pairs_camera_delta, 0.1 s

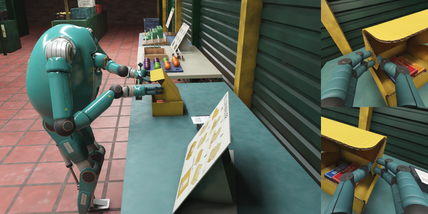R -4 -87 1509, 92 -5 39, 39 5 -92, 2, tips 0 -10 146, 12 13 148, -12 4 146. L -12 -171 1721, 94 22 -25, -33 61 -72, 3, tips 0 10 145, 12 -14 148, -12 -5 146. Base. Camera 1410, -1 -93 -37

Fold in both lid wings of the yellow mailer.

R: position x=+0 y=+8 z=+1 rotation rx=-2.0 ry=-0.7 rz=-0.2 grip=-2 thumb thumb_x=+0 thumb_y=+9 thumb_z=-5 index index_x=+0 index_y=-13 index_z=-4 middle middle_x=+0 middle_y=-5 middle_z=-3 | L: position x=-1 y=+6 z=+6 rotation rx=+1.7 ry=+0.5 rz=+0.6 grip=-3 thumb thumb_x=+0 thumb_y=-7 thumb_z=-3 index index_x=+0 index_y=+13 index_z=-4 middle middle_x=+0 middle_y=+5 middle_z=-2 | base forward=+0 left=+0 turn_left=+0.0
